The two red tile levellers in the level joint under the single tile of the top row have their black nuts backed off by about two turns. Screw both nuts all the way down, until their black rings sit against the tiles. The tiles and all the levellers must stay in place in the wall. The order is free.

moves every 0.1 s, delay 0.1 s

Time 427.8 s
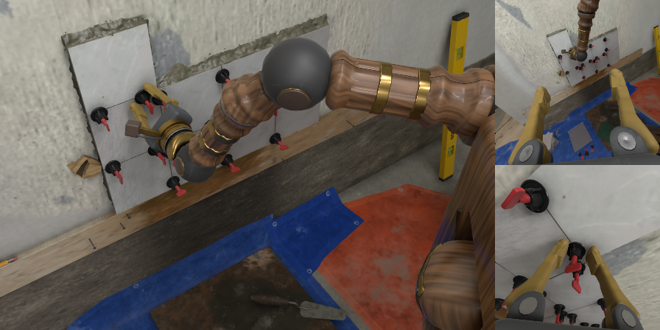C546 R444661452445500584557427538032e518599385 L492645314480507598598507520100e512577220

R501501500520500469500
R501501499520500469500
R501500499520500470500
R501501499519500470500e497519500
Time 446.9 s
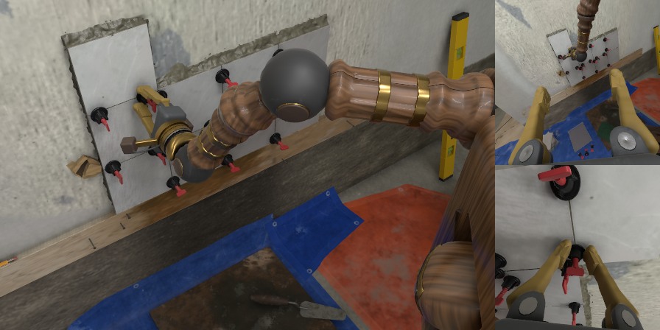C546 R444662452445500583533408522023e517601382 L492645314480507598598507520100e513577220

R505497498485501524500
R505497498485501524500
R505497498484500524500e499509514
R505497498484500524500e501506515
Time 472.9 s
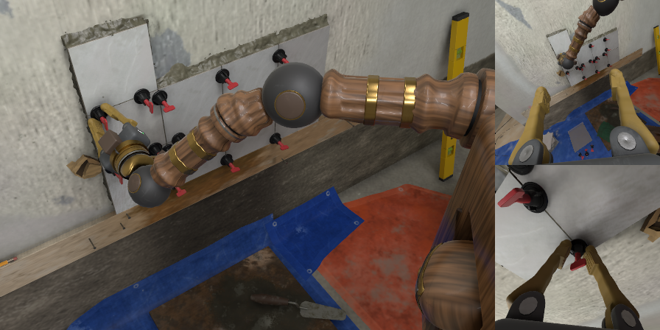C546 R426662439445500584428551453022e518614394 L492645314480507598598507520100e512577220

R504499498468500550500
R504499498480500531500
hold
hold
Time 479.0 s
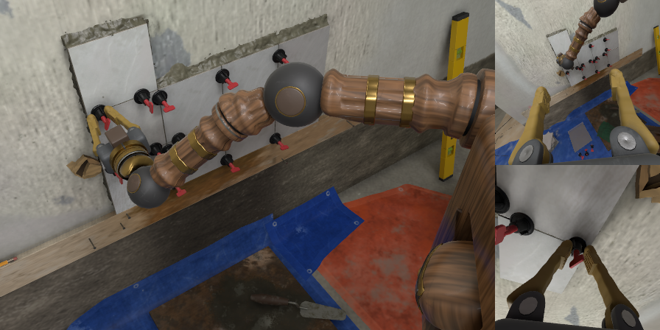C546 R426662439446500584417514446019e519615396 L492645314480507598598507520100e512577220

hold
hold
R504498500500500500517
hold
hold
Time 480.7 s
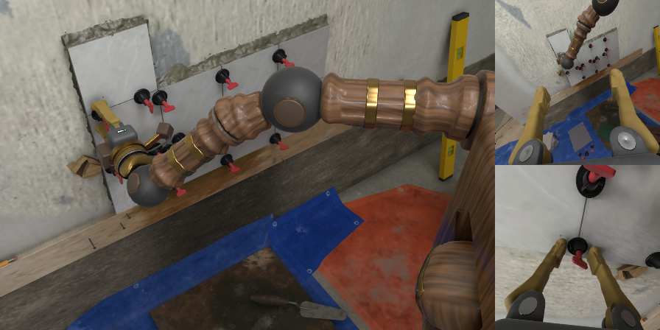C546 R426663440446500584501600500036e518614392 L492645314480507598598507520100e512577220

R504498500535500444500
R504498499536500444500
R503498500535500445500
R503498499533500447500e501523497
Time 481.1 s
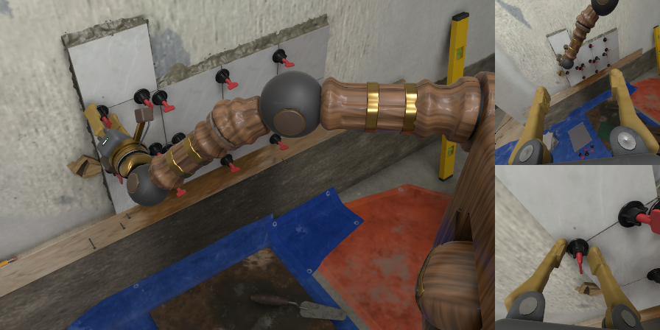C546 R425663440446500584560570539036e517614388 L492645314480507598598507520100e512577220

R504498500523500463500
R505499500513500480500
hold
hold
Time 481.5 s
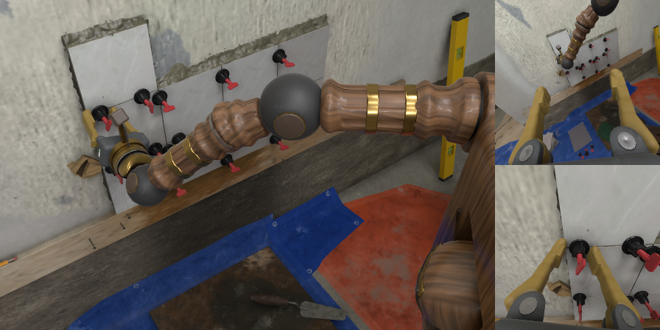C546 R425663440446500584580529552036e517614388 L492645314480507598598507520100e512577220

hold
hold
R505498499498500502500
R507498500497500504492
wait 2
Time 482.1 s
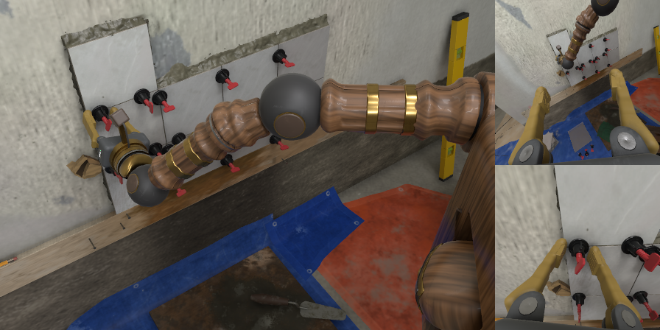C546 R426663440446500584580530552036e517614388 L492645314480507598598507520100e512577220

hold
hold
R504498499500500501482
hold
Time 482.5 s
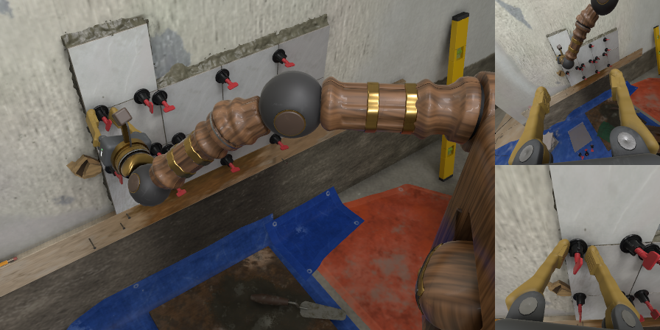C546 R426663441446500584580532551025e517613388 L492645314480507598598507520100e512577220

hold
hold
R504499499505500491500
R503499499515500475500
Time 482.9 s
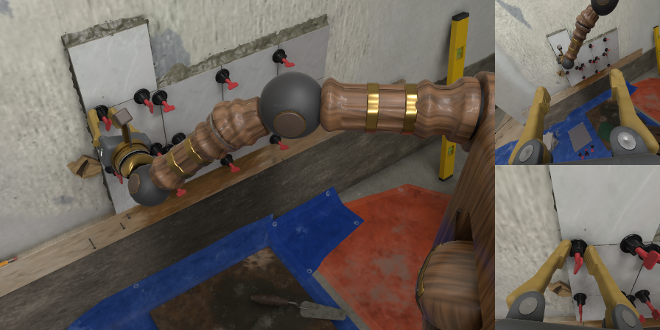C546 R426663440446500584579532552023e517614388 L492645314480507598598507520100e512577220

R503499498524500461500
R502499497529500453500
R502499497525499459500
R503499498516499474500
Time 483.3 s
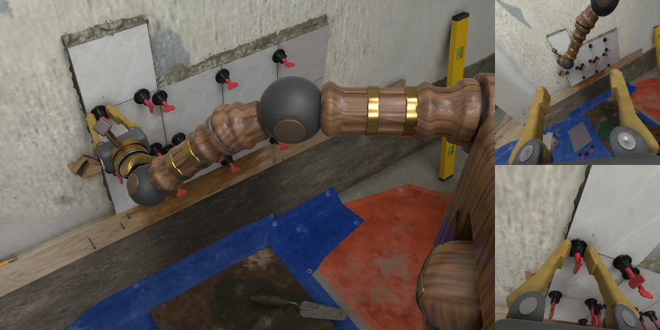C546 R425663440446500584583481553023e517614386 L492645314480507598598507520100e512577220

hold
hold
hold
hold
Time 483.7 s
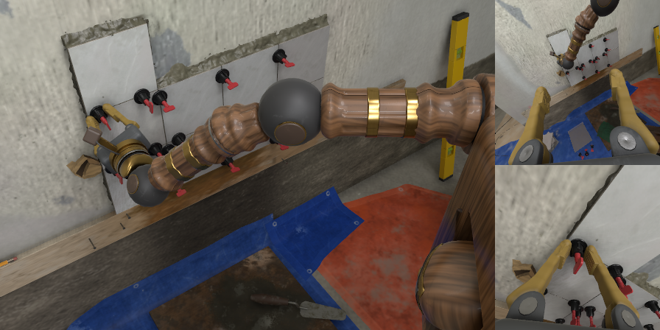C546 R425663440445500584578463551023e517614385 L492645314480507598598507520100e512577220

R505498497
R506498495497500504500
R506498495487500520500
R506498496475501539500e502519507
R506498497466501553500
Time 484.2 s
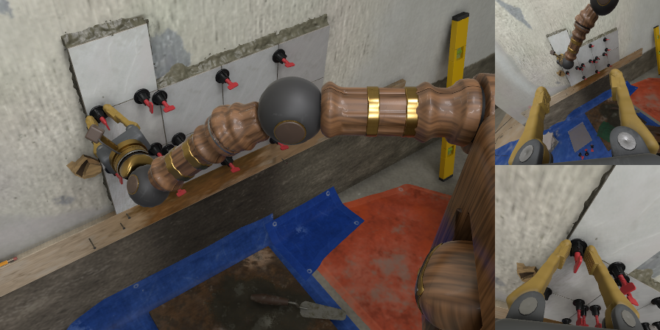C546 R425663440445500584581476553023e517613385 L492645314480507598598507520100e512577220

R505498498462500559500
R505498498462500561500
R505498498462500561500
R505498498462501561500
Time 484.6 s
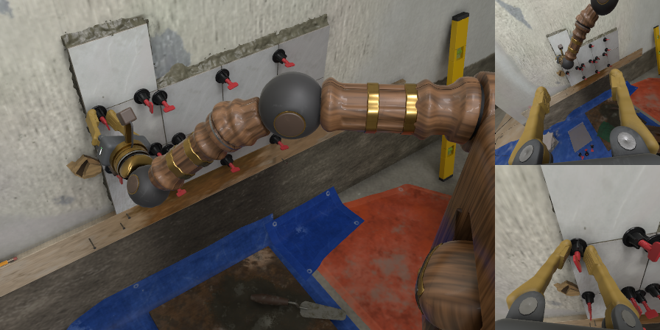C546 R426663439445500584571553546022e517613387 L492645314480507598598507520100e512577220

R505498498461500561500e503520509
R505498498461500561500
R505498499461500561500
R505498499461500561500
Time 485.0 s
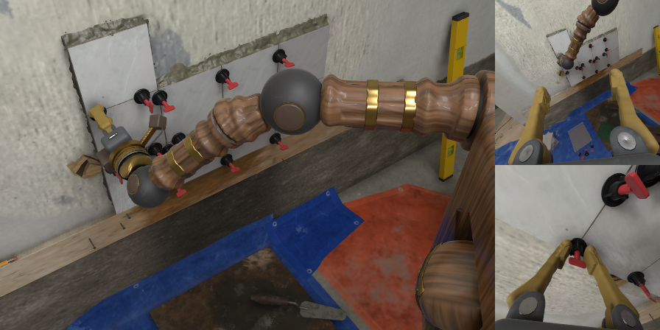C546 R426663439445500584515598509022e518614390 L492645314480507598598507520100e512577220

R505497499464500558500
R505497500474501541500
hold
R504497500
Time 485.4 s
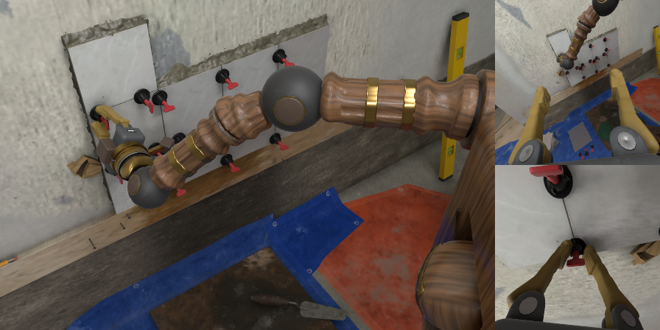C546 R426663439446500584457586472020e518614392 L492645314480507598598507520100e512577220

hold
hold
R504497499500500500516
hold
hold
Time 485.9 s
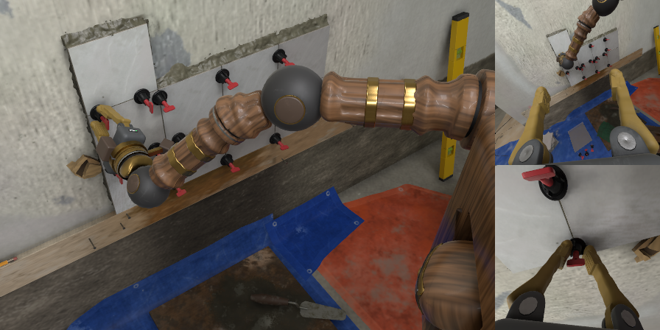C546 R426663439446501584455584470021e518614393 L492645314480507598598507520100e512577220

hold
R504499500502500497500
R504499500511499483500
R504499500522499466500
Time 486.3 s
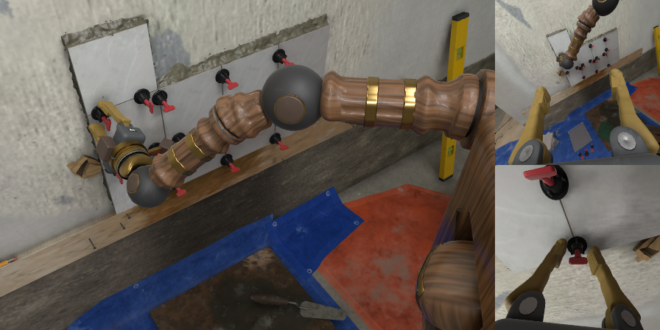C546 R426663439446501584455585471036e518614393 L492645314480507598598507520100e512577220

R503498499530499454500e500520493
R503498499533500449500
R504498500533500447500
R504498500533500447500
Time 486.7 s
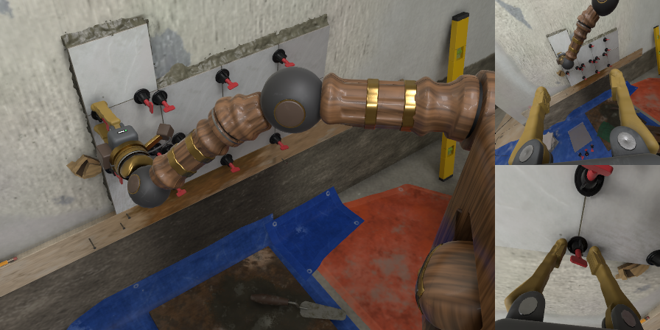C546 R426663439445500584499600499036e518614391 L492645314480507598598507520100e512577220

R504497499533500447500
R504498500534500447500
R503498500534500447500e501523495
R503498499534500447500
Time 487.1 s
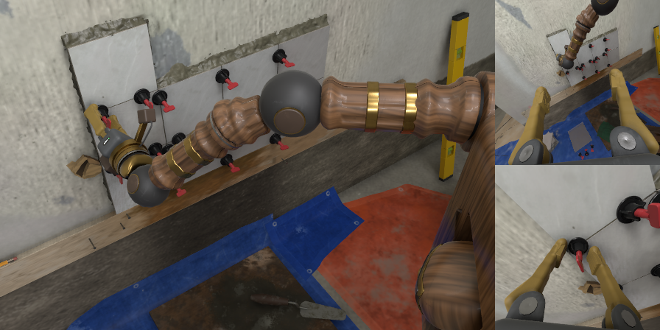C546 R426663440445500584556575536036e517614388 L492645314480507598598507520100e512577220

R504498500533500447500
R504498500533500447500
R504498499533500447500
R504498499532500449500
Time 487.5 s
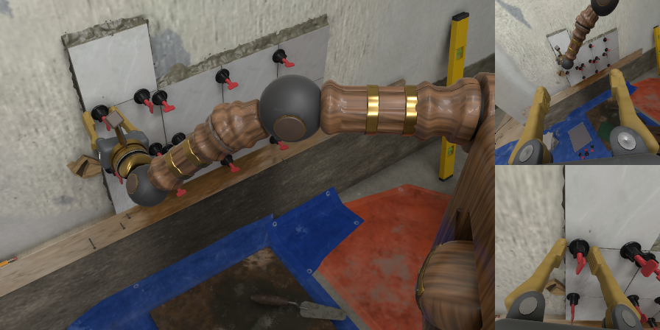C546 R425663440446500584584510554036e517614386 L492645314480507598598507520100e512577220

R504499499523500464500
hold
hold
hold
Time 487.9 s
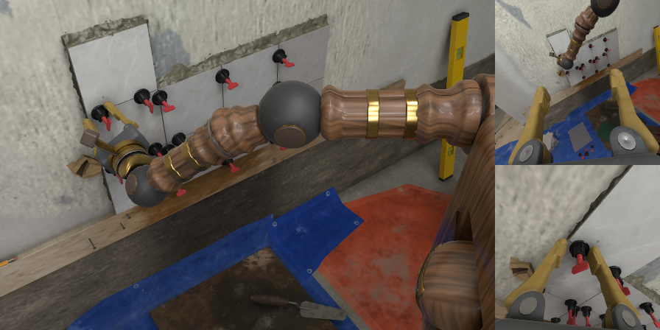C546 R425663440446500584576456549036e517615384 L492645314480507598598507520100e512577220

R505497499500500500500
hold
hold
hold
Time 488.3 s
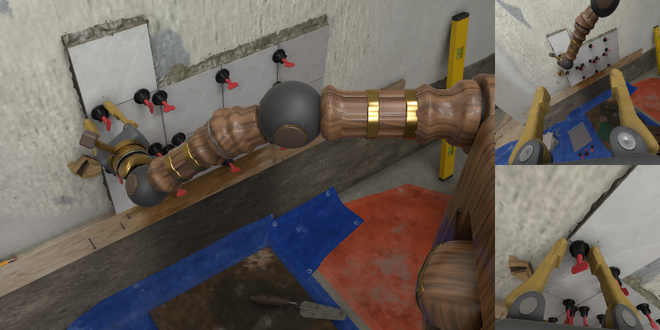C546 R425663440446500584575455548036e517615384 L492645314480507598598507520100e512577220

R505498500497500503500e502518507
R506498500495500507500e503516507
R507497501493500510500e501516508
R507498501494500511500
R506497501496500508500
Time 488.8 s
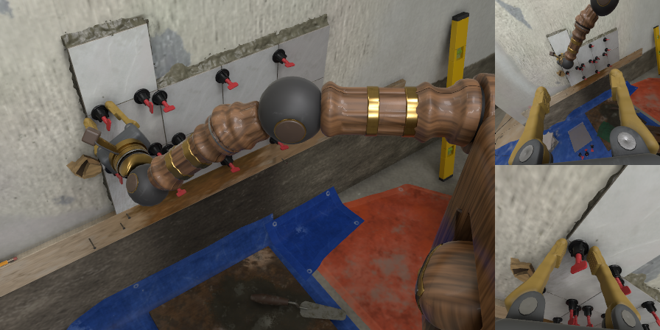C546 R426663440446501584578462550036e517614386 L492645314480507598598507520100e512577220

hold
hold
R504498499499500500493
hold
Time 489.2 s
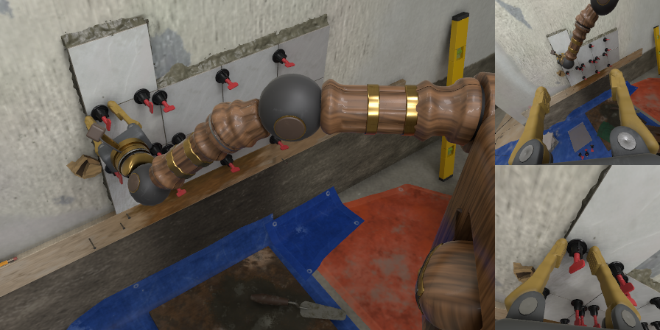C546 R426663441446500584580469552036e517613386 L492645314480507598598507520100e512577220

hold
hold
R504498499500500500481
hold
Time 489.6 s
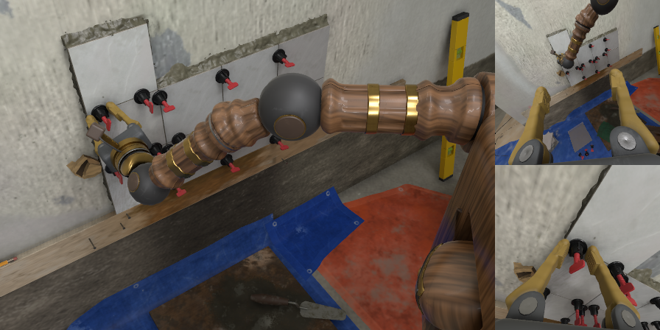C546 R426663441446501584580470552029e517613386 L492645314480507598598507520100e512577220

hold
hold
R504498499501500499500
R504498498506499492500
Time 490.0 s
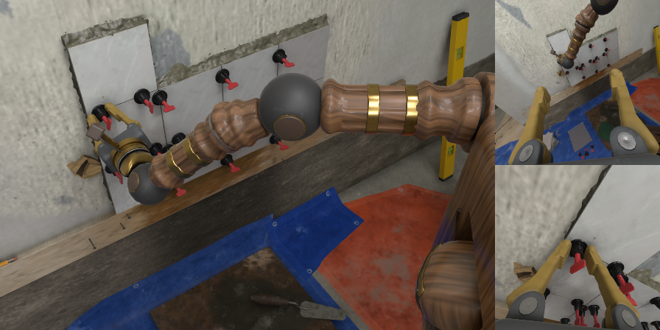C546 R426663441446501584580470552023e517613386 L492645314480507598598507520100e512577220

R503498498511499484500
R503498498514500477500
R503498498516500475500
R503498497516500474500
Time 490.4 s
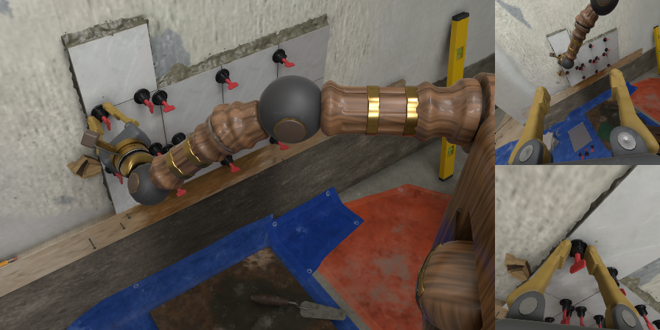C546 R426663441446500584572449547023e517614385 L492645314480507598598507520100e512577220

R503498497515500476500
R503498498510500483500
hold
R504498499502500497500
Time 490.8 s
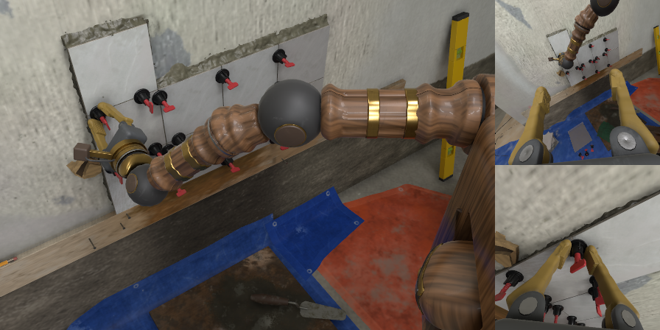C546 R425663440446500584556426537023e517614384 L492645314480507598598507520100e512577220

hold
hold
hold
R506498497
R506498495498500503500
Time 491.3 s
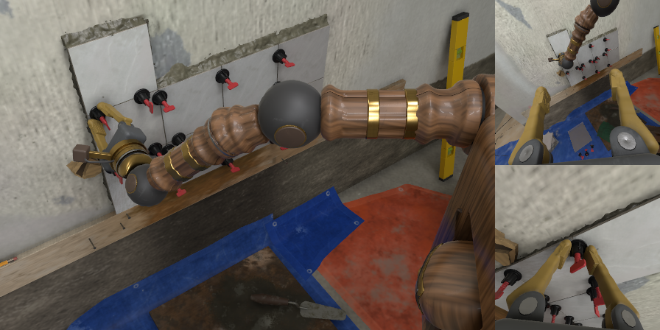C546 R425663440446500584555425536023e517614384 L492645314480507598598507520100e512577220

R506498495489500517500
R506498495478500534500
R506498496471500546500
R506498496468500551500e502518509
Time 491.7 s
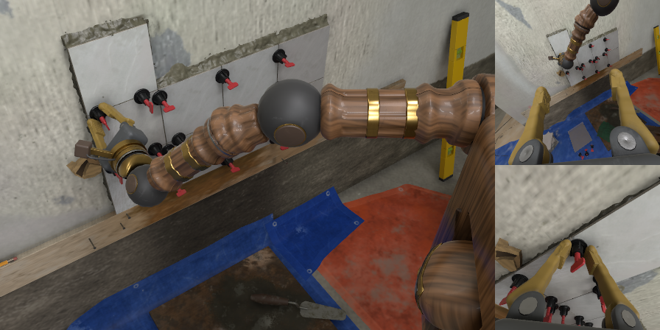C546 R425663440446500584566439543023e517614384 L492645314480507598598507520100e512577220

R506498496467500553500
R505498497466500553500
R505498497466500553500
R505498497468500550500
